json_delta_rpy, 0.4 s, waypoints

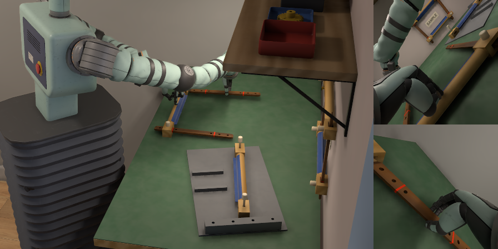R 653 -56 26, 0 0 -100, 66 75 0, 17, tips 12 25 104, 20 54 105, 5 55 105. L 423 -49 40, 16 -20 -97, -61 75 -26, 0, tips 18 -36 68, 15 -38 104, 5 -37 63. Base. Camera -465 -1657 1084, 43 73 -53, 86 -51 -1

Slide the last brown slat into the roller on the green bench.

{"right": {"position": {"x": 0.0, "y": 0.0, "z": -4.0}, "rotation": {"roll": -0.1, "pitch": -0.2, "yaw": -0.2}, "grip": 0.03, "thumb": {"thumb_x": 2.3, "thumb_y": 20.1, "thumb_z": -7.7}, "index": {"index_x": -1.7, "index_y": -10.1, "index_z": -3.1}, "middle": {"middle_x": -0.5, "middle_y": -8.9, "middle_z": -3.3}}, "left": {"position": {"x": 0.3, "y": -0.1, "z": 0.0}, "rotation": {"roll": 0.0, "pitch": 0.0, "yaw": -0.2}, "thumb": {"thumb_x": 0.3, "thumb_y": -1.2, "thumb_z": 0.5}, "index": {"index_x": -0.4, "index_y": -1.8, "index_z": 0.6}, "middle": {"middle_x": -0.1, "middle_y": 0.3, "middle_z": 0.2}}, "base": {"forward": 0.3, "left": 0.4, "turn_left": 0.0}}
